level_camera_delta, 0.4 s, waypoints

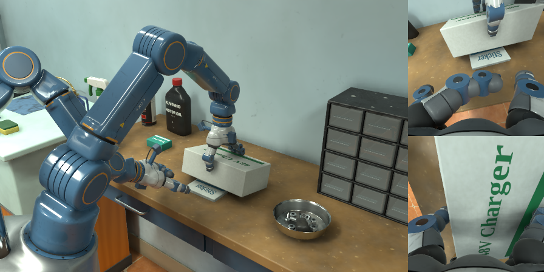R 44 583 1127, -5 100 -6, 66 8 75, 113, tips 0 -46 117, 15 89 104, -16 89 104. L -110 594 1043, 63 48 61, 65 10 -75, 82, tips 0 73 115, 15 20 89, -15 -81 110. Camera 1606, 0 41 91, 100 1 0

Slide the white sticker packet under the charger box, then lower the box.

R496519495502500499485t500513499i500495504m500495503 L405484529500500500507t500507496i500500500m500500500
